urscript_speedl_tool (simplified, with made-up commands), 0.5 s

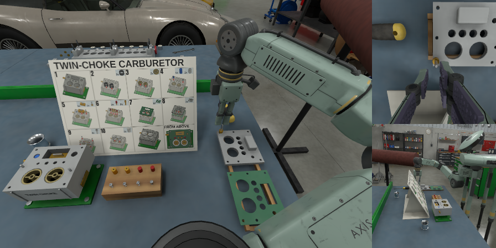R 118 363 397, 0 100 0, 6 0 -100, 18. Base. Head 13 45. Camera 1317, 0 70 71, 100 0 0

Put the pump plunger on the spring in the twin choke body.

speedl(in_tool([0.003, 0.005, 0.062, 0.00, 0.00, 0.00]), a=5)
rq_move(217)
set_base([0.000, 0.000, 0.000])
set_head([0.00, 0.00])
